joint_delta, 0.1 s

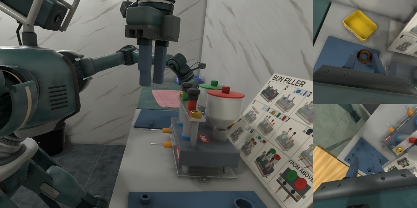R joints 143 46 -111 97 -52 104 82, 392 -230 273, 0 0 -100, 54 84 0, 36. L joints 110 47 -107 94 -107 63 -127, 619 250 115, 61 2 -79, 2 -100 -2, 43. Torso joints 242. Base. Camera 394 -633 330, 2 97 -26, 100 -1 5

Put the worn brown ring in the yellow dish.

L492483504467510493476492
